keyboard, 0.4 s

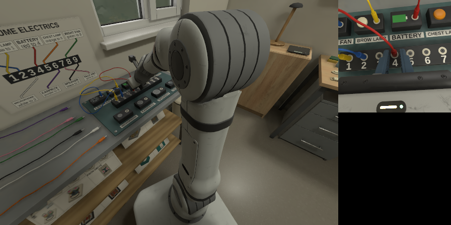R -195 386 569, -51 74 43, 65 0 76, 21. Base. Camera 1245, 0 71 70, 100 0 0

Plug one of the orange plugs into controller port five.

> s1 z9
